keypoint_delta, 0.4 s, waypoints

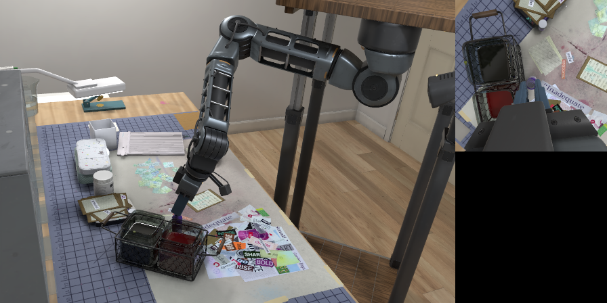R -74 738 1018, -34 94 8, 22 0 98, 17. Camera 850, 4 48 88, 100 -8 0

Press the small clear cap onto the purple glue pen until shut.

R522512495473485524466485491
